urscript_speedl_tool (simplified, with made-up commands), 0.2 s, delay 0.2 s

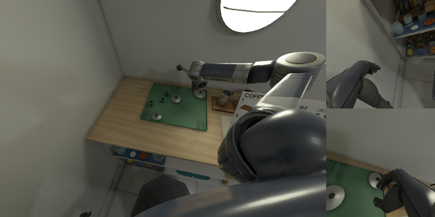R 204 522 550, 0 100 0, 59 0 81, 25, tips 15 27 124, 23 67 126, 6 67 126, -10 40 66, -22 39 60. L -376 853 -126, 0 100 0, 50 0 -87, 96, tips 15 12 123, 21 -106 124, 4 -106 125, -13 -107 122, -28 -104 102. Base. Camera 1455, 0 80 60, 100 0 0

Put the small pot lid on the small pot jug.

right: speedl(in_tool([0.127, -0.190, 0.057, -0.01, -0.01, -0.23]), a=5)
right: rq_move(190)
right: set_thumb([0.000, 0.000, 0.000])
right: set_index([0.000, 0.000, 0.000])
right: set_middle([0.000, 0.000, 0.000])
right: set_ring([0.000, 0.000, 0.000])
right: set_little([0.000, 0.000, 0.000])
left: speedl(in_tool([-0.001, -0.001, 0.001, 0.00, 0.00, 0.00]), a=5)
left: rq_move(0)
left: set_thumb([0.000, 0.000, 0.000])
left: set_index([0.000, 0.000, 0.000])
left: set_middle([0.000, 0.000, 0.000])
left: set_ring([0.000, 0.000, 0.000])
left: set_little([0.000, 0.000, 0.000])
set_base([0.000, 0.000, 0.00])
